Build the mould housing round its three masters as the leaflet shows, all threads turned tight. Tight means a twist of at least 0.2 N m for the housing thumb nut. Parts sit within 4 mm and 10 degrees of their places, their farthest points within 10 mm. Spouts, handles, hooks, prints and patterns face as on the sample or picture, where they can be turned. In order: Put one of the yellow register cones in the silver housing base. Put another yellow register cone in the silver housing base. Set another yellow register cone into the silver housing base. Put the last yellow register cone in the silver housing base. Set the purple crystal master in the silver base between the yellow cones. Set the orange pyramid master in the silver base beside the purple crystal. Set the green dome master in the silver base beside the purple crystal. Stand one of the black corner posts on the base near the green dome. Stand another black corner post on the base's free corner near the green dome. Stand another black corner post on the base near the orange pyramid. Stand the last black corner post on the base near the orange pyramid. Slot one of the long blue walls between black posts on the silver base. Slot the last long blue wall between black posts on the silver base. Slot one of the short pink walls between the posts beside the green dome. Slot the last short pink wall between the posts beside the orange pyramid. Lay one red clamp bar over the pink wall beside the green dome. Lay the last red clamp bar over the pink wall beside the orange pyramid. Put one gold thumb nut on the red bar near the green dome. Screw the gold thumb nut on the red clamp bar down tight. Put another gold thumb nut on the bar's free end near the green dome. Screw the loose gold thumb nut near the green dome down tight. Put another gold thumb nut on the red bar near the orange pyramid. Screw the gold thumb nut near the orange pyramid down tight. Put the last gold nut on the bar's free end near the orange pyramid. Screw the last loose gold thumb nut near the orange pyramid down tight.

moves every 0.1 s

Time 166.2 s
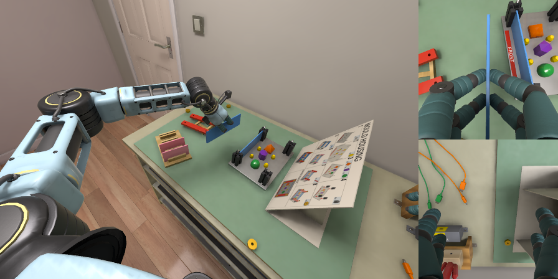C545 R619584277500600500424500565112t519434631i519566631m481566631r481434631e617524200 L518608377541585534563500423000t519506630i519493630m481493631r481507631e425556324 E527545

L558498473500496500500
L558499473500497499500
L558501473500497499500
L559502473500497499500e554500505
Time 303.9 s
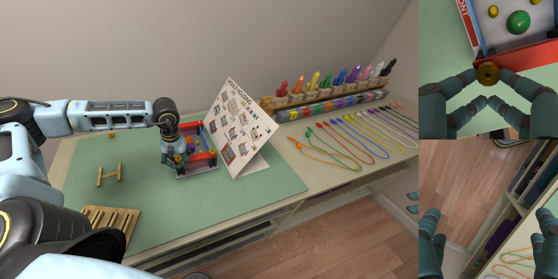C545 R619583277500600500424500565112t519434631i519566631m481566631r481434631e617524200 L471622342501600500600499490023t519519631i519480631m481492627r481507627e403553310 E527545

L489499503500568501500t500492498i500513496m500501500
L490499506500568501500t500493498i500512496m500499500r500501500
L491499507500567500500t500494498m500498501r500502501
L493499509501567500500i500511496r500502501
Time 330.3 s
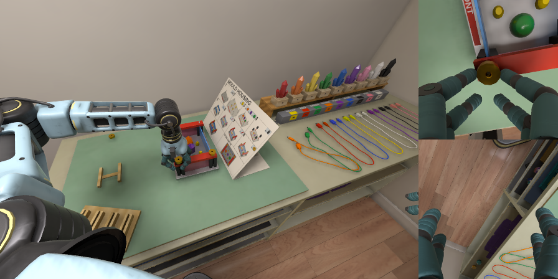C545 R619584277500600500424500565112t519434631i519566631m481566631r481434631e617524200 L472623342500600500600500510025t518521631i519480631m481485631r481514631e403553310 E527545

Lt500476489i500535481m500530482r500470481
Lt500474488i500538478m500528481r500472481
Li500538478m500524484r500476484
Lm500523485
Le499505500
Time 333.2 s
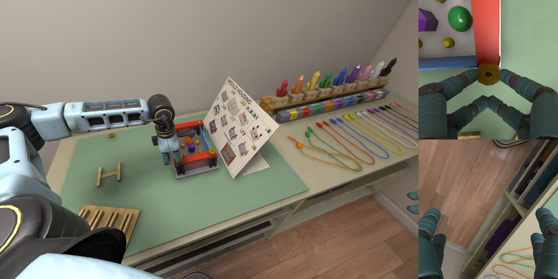C545 R619583277500600500424500565112t519434631i519566631m481566631r481434631e617524201 L467622346500600500520500402021t519519630i519482631m481495626r481505626e401555308 E527545

L501500506501534500500
L501500504500525500500
hold
L501500501500505500500
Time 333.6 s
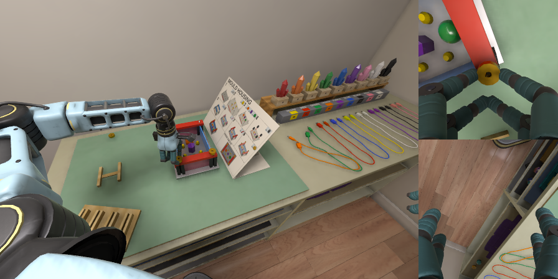C545 R619583277500600500424500565112t519434631i519566631m481566631r481434631e617524201 L467622347500600500490500401021t520519630i519482631m481495626r481505626e402555309 E527545

hold
hold
L500500499500500500500
hold
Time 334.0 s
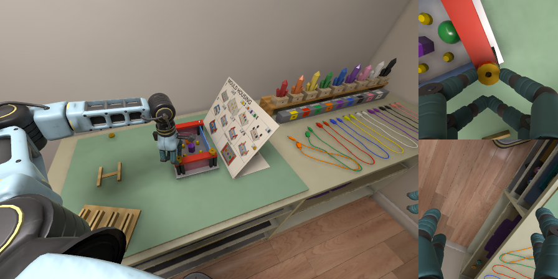C545 R619583277500600500424500565112t519434631i519566631m481566631r481434631e617524201 L467622347500600500489500401021t520519630i519482631m481495626r481505626e402555309 E527545

hold
hold
L500500499500500500500
hold
Lr500477484
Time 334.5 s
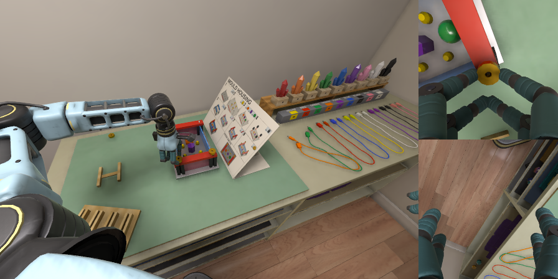C545 R619583277500600500424500565112t519434631i519566631m481566631r481434631e617524201 L466622347500600500490500401021t520519630i519482631m481495626r481505626e402555309 E527545

Lm500522485r500478484
Lt499476489i500536479m500520485r500480485
Lt499488496i500519492m500509494r500491494
Lt500501500i500499500m500497500r500503500
Lt500502500i500498500m500494501r500506501
Lt500504500i500496500m500493501r500507501
Lt499508500i500492500m500485503r500516503
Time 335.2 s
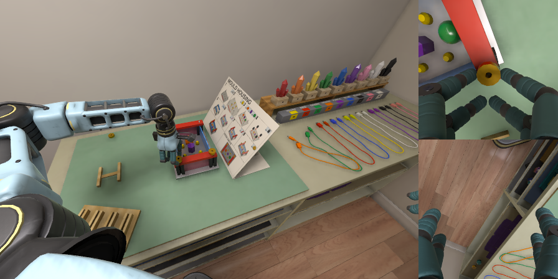C545 R619583277500600500424500565112t519434631i519566631m481566631r481434631e617524200 L466622347500600500490500401027t520522630i519479631m481490627r481510627e401555309 E527545

L499499499t499509500m500485503r500516503
L499499499t499503500i500496500m500487503r500514503
Lm500492502
L499494500
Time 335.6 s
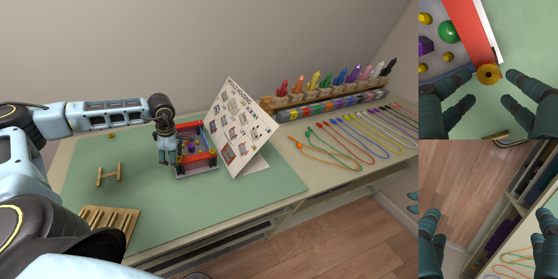C545 R619583277500600500424500565112t519434631i519566631m481566631r481434631e617524200 L466622347500600500489500401039t519528630i519473631m481475630r481525630e401555309 E527545

L497486502500499499500t500499501r500502501
L486484509501490496500
L470488518501477493500
L455493526501466490500
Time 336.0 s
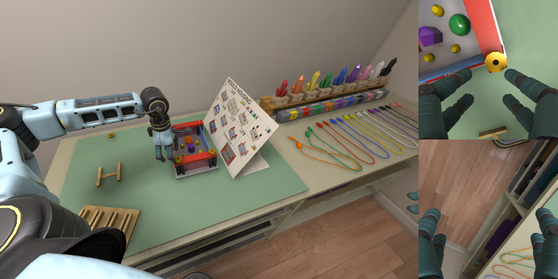C545 R619583277500600500424500565112t519434631i519566631m481566631r481434631e617524200 L462618350504600501501501400039t519527631i519473631m481473631r481527631e398555305 E527545

L448498530501460489500
L445500531503459489500
L445502531505459490500
L446502531507459491500
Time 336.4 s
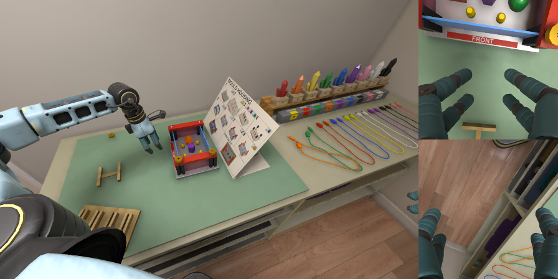C545 R619583277500600500424500565112t519434631i519566631m481566631r481434631e617524200 L446618360515599506543499410038t519527631i519473631m481473631r481528631e391555295 E527545

L447503531508458492500
L447504531508458493500
L447505531509458494500
L447506531511458495500
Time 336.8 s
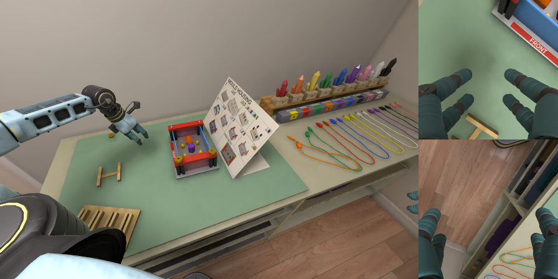C545 R619583277500600500424500565112t519434631i519566631m481566631r481434631e617524200 L425619373516595525585499448038t519527631i519473631m481473631r481528631e388555289 E527545

Re500500500 L448506531512458496500e498504494
L449507530512458498500
L450507530512459499500
L451508530512460501500
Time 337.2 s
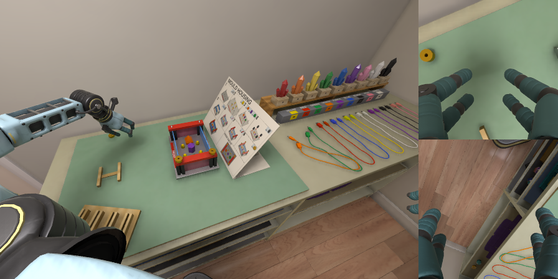C545 R619583277500600500424500565112t519434631i519566631m481566631r481434631e617524201 L406622385502590543600499497038t519527631i519473631m481473631r481528631e388556288 E527545

L453509530511461502500
L456510529511462504500
L458511528510463505500
L460513527510464506500
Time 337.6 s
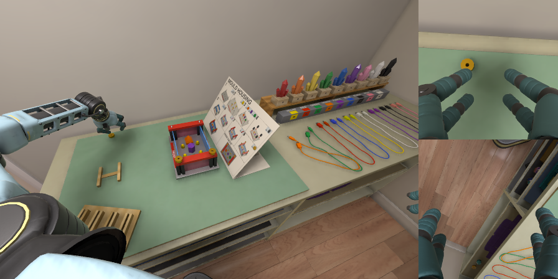C545 R619583277500600500424500565112t519434631i519566631m481566631r481434631e617524200 L388625396477584549590499543038t519527631i519473631m481473631r481527631e392556296 E527545

L462515525509466506500
L470516521507470506500
L479517515505476506500
L490513509503484504500
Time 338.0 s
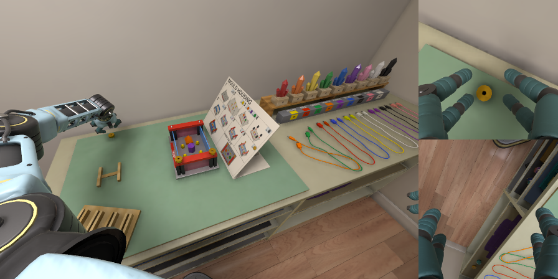C545 R619583277500600500424500565112t519434631i519566631m481566631r481434631e617524200 L376631403455578543568499573038t519527631i519473631m481473631r481527631e402560308 E527545

hold
L500501500
hold
hold
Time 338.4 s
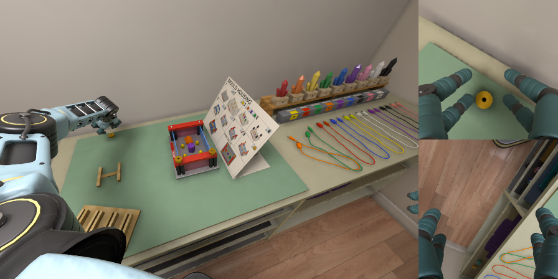C545 R619583277500600500424500565112t519434631i519566631m481566631r481434631e617524200 L374633404451577540563499578038t519527631i519473631m481473631r481528631e405562311 E527545

hold
hold
hold
L502499499
hold
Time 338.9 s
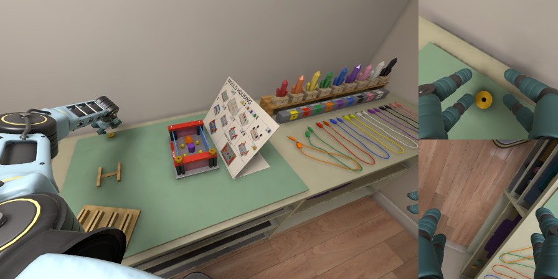C545 R619583277500600500424500565112t519434631i519566631m481566631r481434631e617524200 L375633404451577540563499578038t519527631i519473631m481473631r481528631e405562311 E527545

hold
hold
L500499498t500499499i500501500r500499500
L499499496500500501500t500495499i500507499m500506499r500493499
L498500495500499501500t500499500i500502500m500502500r500498500
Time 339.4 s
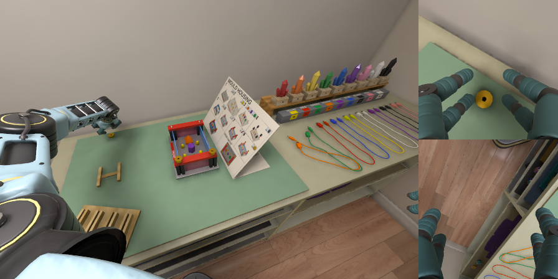C545 R619583277500600500424500565112t519434631i519566631m481566631r481434631e617524200 L375633404450577540563500578035t519525631i519474631m481474631r481526631e405562311 E527545

L497502495t500495499i500507499m500507499r500493499
L498506497t500501501i500498501m500499501r500501501
L498510498
L500513498
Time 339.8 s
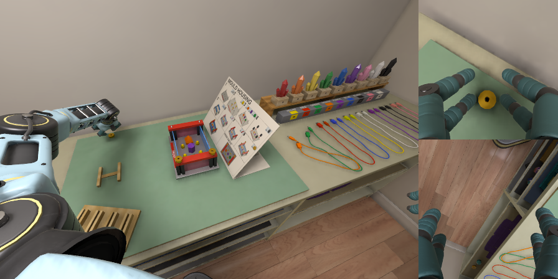C545 R619583277500600500424500565112t519434631i519566631m481566631r481434631e617524200 L374635403450577540562500578032t519524631i519476631m481476631r481523631e405562311 E527545

L500514498t500501500r500502500
L501512498
L500509499
L500505499
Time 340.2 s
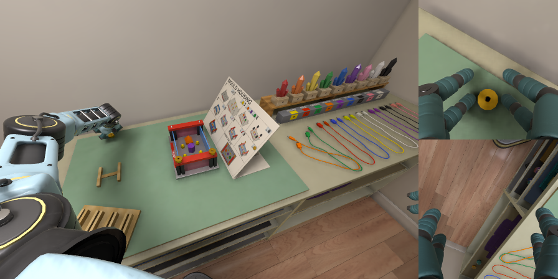C545 R619583277500600500424500565112t519434631i519566631m481566631r481434631e617524200 L373640403449577540562500578035t519525631i519475632m481475631r481525631e407564312 E527545

L501503499
L501501499
hold
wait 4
L499499498
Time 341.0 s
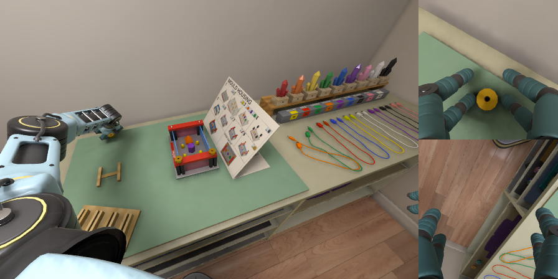C545 R619583277500600500424500565112t519434631i519566631m481566631r481434631e617524200 L374641403450577540562500578035t519525631i519475632m481475631r481525631e407565313 E527545

hold
hold
hold
Lm500508500r500491500
Lm500509500
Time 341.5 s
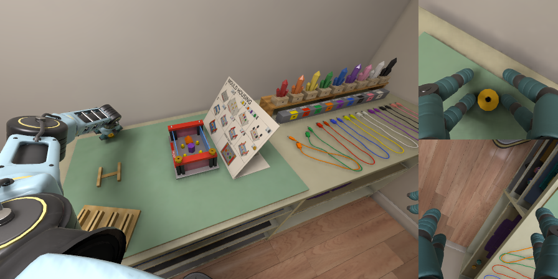C545 R619583277500600500424500565112t519434631i519566631m481566631r481434631e617524200 L373641403450577540562500578035t519525631i519475632m481475631r481525631e407565312 E527545

Lm500508500r500491500
Lm500508499r500492499
Lm500511498r500489498
Lm500512497r500488497
Lm500513496r500487496
Lm500514496r500486496
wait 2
L501499499
hold
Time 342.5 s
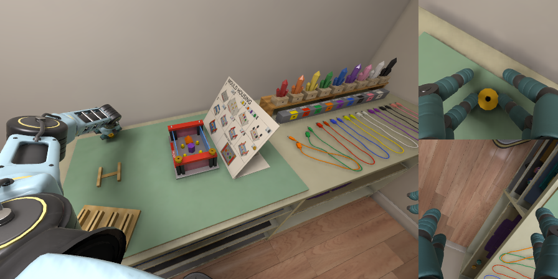C545 R619583277500600500424500565112t519434631i519566631m481566631r481434631e617524200 L373641403450577540562500578035t519525631i519475632m481480633r481519633e407565313 E527545

Le499508498
Le498512496
Le497514494
Le498513495
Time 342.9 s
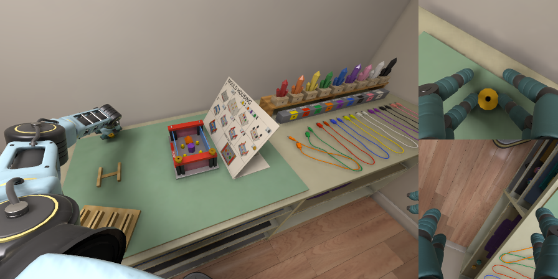C545 R619583277500600500424500565112t519434631i519566631m481566631r481434631e617524200 L374641403450577540562500578035t519525631i519475632m481480633r481519633e406568311 E527545

Le499513495
Le500514495
L500499499e501515495
Le501515495
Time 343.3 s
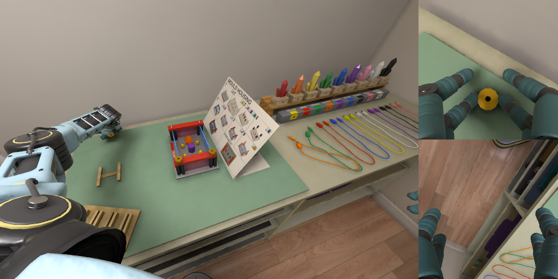C545 R619583277500600500424500565112t519434631i519566631m481566631r481434631e617524200 L374641403450577540562500578035t519525631i519475632m481480633r481519633e406573309 E527545

Le502516495
Le504518496
Le505518496
Le507518496
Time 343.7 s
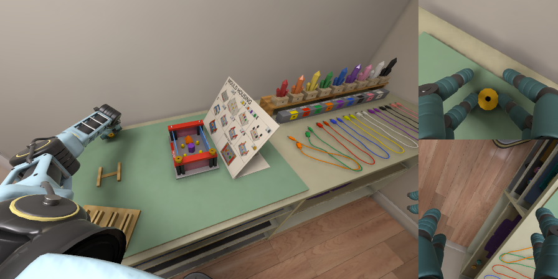C545 R619583277500600500424500565112t519434631i519566631m481566631r481434631e617524200 L374641403450577540562500578035t519525631i519475632m481480633r481519633e407578307 E527545

Le508518497
hold
hold
hold
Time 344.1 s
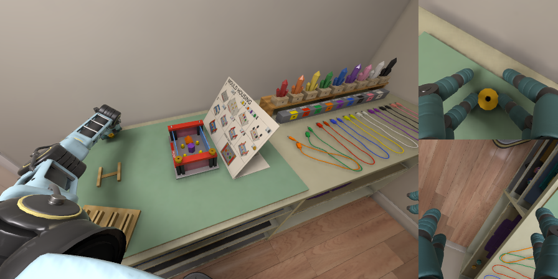C545 R619583277500600500424500565112t519434631i519566631m481566631r481434631e617524200 L373641403450577540562500578035t519525631i519475632m481480633r481519633e408583306 E527545

hold
L502486499501504501500
L507474498501509500500e478483489
L521463496501517500500e467472481
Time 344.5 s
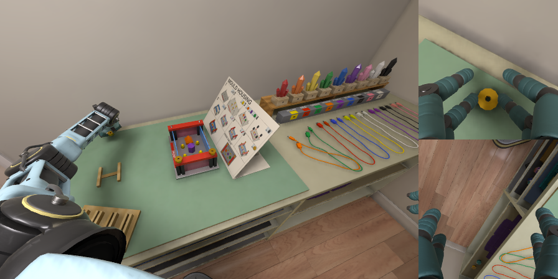C545 R619583277500600500424500565112t519434631i519566631m481566631r481434631e617524200 L375636403452576544567500574035t519525631i519475632m481480633r481519633e405581304 E527545

L537461494500523500500e467464481
L551465493499528500500
L558470493499530500500
L562476493499531499500
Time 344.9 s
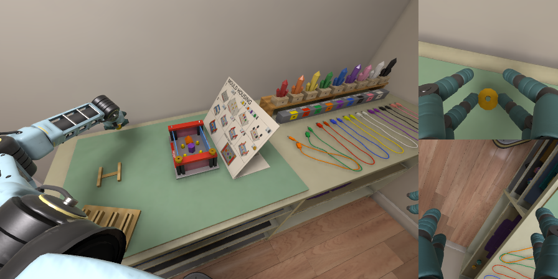C545 R619583277500600500424500565112t519434631i519566631m481566631r481434631e617524200 L393624402468576557588501548035t519525631i519475632m481480633r481519633e394567298 E527545

L563480493499531499500
L564483493499531499500
L564485493499531499500
L564486494500531499500
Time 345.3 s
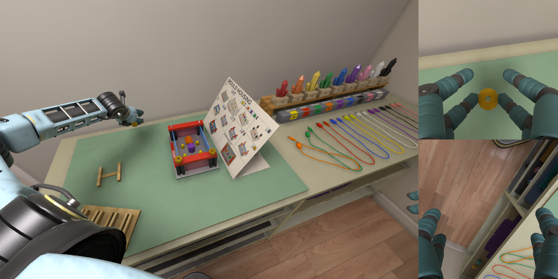C545 R619583277500600500424500565112t519434631i519566631m481566631r481434631e617524200 L416619400491576564599501513035t519525631i519474632m481480633r481519633e392557297 E527545

L564487494500531499500
L564489494500531500500
L564491495500531500500
L564493495500531499500
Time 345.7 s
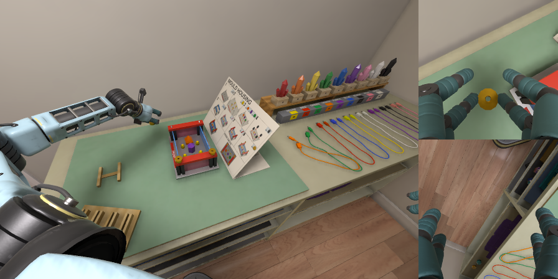C545 R619583277500600500424500565112t519434631i519566631m481566631r481434631e617524200 L439615399514577563597502476035t519525631i519474632m481480633r481519633e393562297 E527545

L563495495500530499500
L554499496500525499500
L541502497500520499500
L524502498
